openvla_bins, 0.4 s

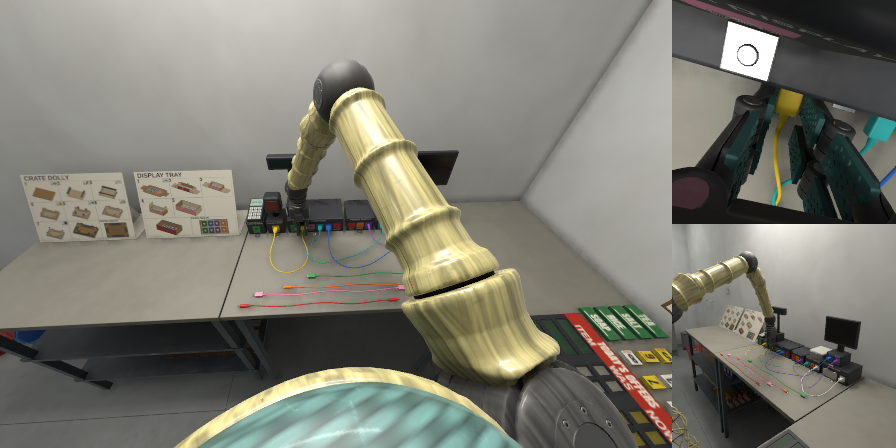R -153 24 1035, -1 71 70, 100 -3 4, 22. Base. Head -27 42. Camera 762, 0 -74 -67

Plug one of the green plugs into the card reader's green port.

128 128 121 128 128 128 62 128 128 128 128 128
